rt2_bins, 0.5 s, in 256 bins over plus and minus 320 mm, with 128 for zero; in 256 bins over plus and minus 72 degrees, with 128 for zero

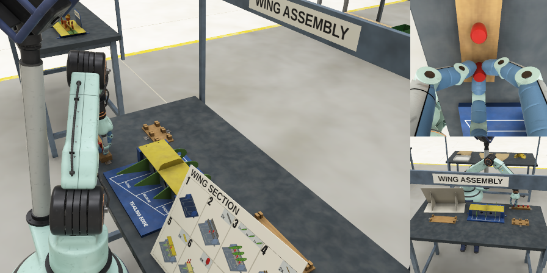R 177 534 40, 0 0 -100, 87 -49 0, 9, tips 0 -12 146, 12 6 146, -11 7 146. Base. Camera -125 -774 939, 42 73 -54, 87 -50 1

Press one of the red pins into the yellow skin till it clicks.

0 137 120 151 128 128 128 226 128 128 128 128 128 128 128 128 128 128 128 128
